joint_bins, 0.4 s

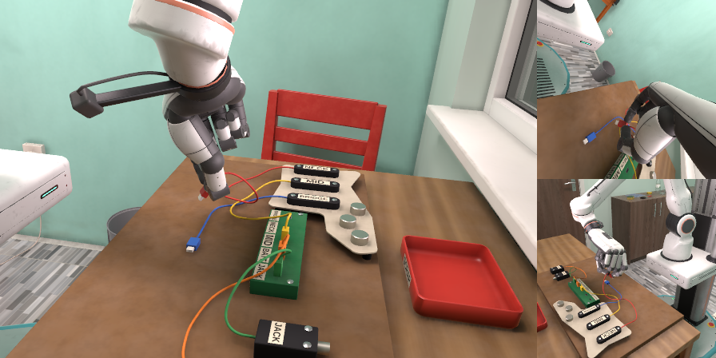R joints 15 15 114 -112 -90 48, 498 32 845, 25 19 -95, -47 88 6, 0, tips 24 51 154, 26 81 157, 9 64 89, -15 61 79, -31 59 72. Torso joints 397. Base. Camera 645 -515 1106, -12 91 -40, 99 15 6

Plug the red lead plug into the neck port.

140 114 151 163 162 73 1 128 128 128 128 128 128 128 128 128 128 128 128 128 128 128 128 128 128 128
